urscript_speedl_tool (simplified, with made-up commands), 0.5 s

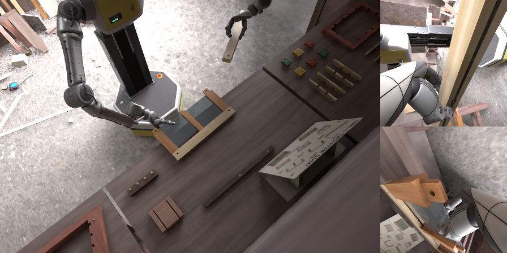R -206 1377 721, 94 -27 -19, 22 95 -22, 0, tips 17 42 134, 25 58 135, 6 56 135, -11 52 131. L 156 1236 1200, -24 64 -73, 95 0 -31, 41, tips 14 -22 134, 25 -79 135, 7 -79 135, -11 -73 131. Base. Camera 1388, -7 89 45, 100 8 0

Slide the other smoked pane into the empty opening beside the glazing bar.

right: speedl(in_tool([0.017, 0.009, 0.023, 0.00, 0.00, 0.00]), a=5)
right: rq_move(255)
right: set_thumb([0.000, 0.000, 0.000])
right: set_index([0.000, 0.000, 0.000])
right: set_middle([0.000, 0.000, 0.000])
right: set_ring([0.000, 0.000, 0.000])
left: speedl(in_tool([0.000, 0.000, 0.000, 0.00, 0.00, 0.00]), a=5)
left: rq_move(191)
left: set_thumb([0.000, 0.000, 0.000])
left: set_index([0.000, -0.002, 0.002])
left: set_middle([0.000, 0.000, 0.000])
left: set_ring([0.000, 0.000, 0.000])
set_base([0.000, 0.000, 0.000])
